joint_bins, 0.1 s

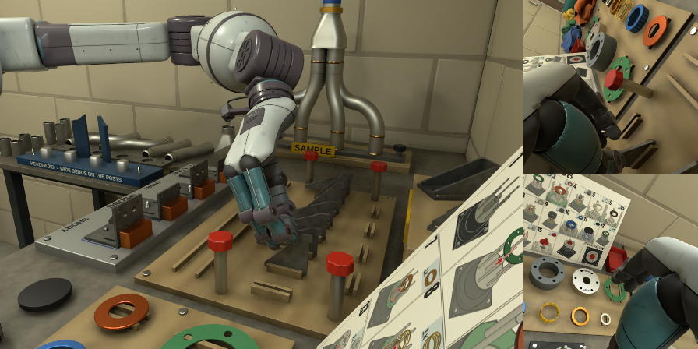R joints 136 34 -72 101 70 -97 63, 774 -60 322, 0 0 -100, 100 -1 0, 119, tips 21 -14 152, 30 130 154, 6 130 155. L joints -48 117 79 89 112 -40 -63, 876 368 67, 46 9 -88, -33 94 -7, 14, tips 22 -41 153, 30 -75 155, 6 -75 155. Torso joints 325. Base. Camera 1164 32 295, -66 68 -33, 71 70 2

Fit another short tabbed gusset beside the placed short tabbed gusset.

128 128 128 128 128 128 128 255 128 128 128 128 128 128 128 128 128 127 128 127 127 129 130 127 30 128 128 128 128 128 128 128 128 128 128 128 128 128
